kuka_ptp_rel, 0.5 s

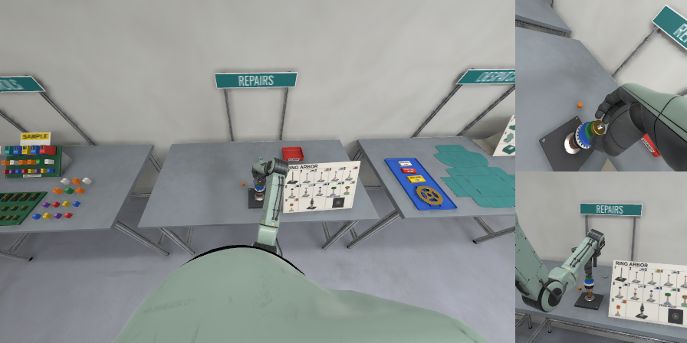R joints 30 18 95 22 -84 -34, 624 -207 191, 0 1 -100, 99 13 0, 34, tips 20 30 149, 31 83 150, 8 82 149, -14 48 79. Torso joints 839. Base. Head -18 51. Camera 102 -24 954, 60 -20 -78, -31 -95 0

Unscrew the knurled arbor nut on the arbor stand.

PTP_REL {A1 -9.06, A2 -3.64, A3 5.38, A4 -27.43, A5 3.16, A6 42.79}
